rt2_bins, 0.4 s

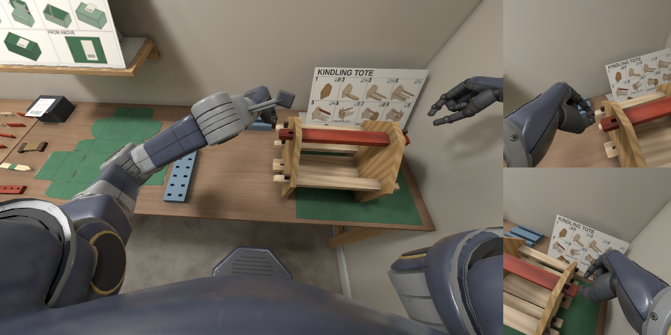R 468 -442 1198, 0 34 -94, 100 -1 0, 7, tips 15 31 125, 15 62 125, 6 44 74, -10 40 66, -21 39 59. L 468 -33 1170, 23 -46 -86, -97 -6 -23, 0, tips 15 -37 124, 16 -55 126, 6 -45 63, -10 -43 56, -22 -42 51. Base. Head 4 60. Camera 100 2 1533, 50 3 -87, 6 -100 0

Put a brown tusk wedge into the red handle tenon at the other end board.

0 128 128 128 128 128 128 238 128 128 128 128 128 128 128 128 128 128 128 128 128 128 128 123 93 131 125 123 130 255 128 128 128 128 128 128 128 128 128 128 128 128 128 128 128 128 128 128 128 128
